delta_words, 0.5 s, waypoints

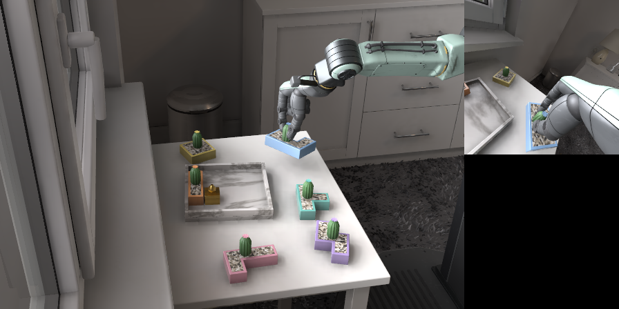R 136 737 1309, -17 98 -6, -36 0 93, 8, tips 19 36 148, 21 72 150, 8 54 76, -13 51 68. Base. Camera 851, 0 53 85, 100 0 0

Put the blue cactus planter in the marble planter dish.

R left 17 near 16 ccw 26 close 8t501509497i502490497m500500500r500501499 B500500500
